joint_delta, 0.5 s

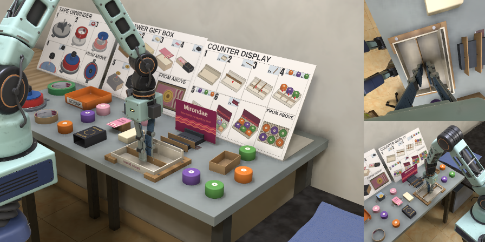R joints -17 40 -20 117 28 28 63, 461 1 29, 1 0 -100, 100 5 0, 14. Torso joints 371. Base. Camera -462 -1049 739, 66 64 -40, 70 -71 0

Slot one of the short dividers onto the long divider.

R477463467486472554524500 B500500500
